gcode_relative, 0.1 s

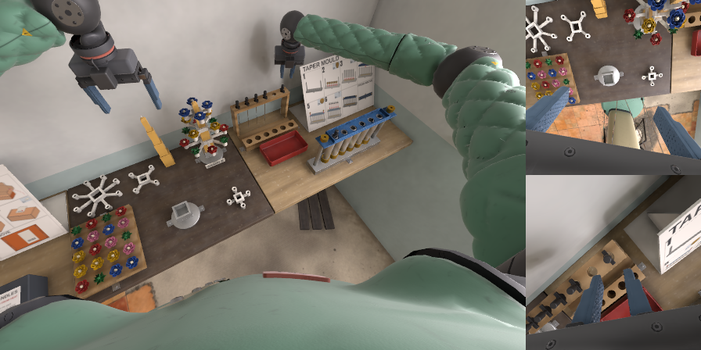R 964 -204 258, 20 -2 -98, -11 -99 0, 28. L 589 253 470, 0 0 -100, 0 -100 0, 110. Base. Camera 136 -6 841, 52 -6 -85, -12 -99 0

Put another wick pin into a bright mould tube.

T1 G91 G1 X5.0 Y2.2 Z-10.8 A0.1 B0.2 C-2.7 S27.6
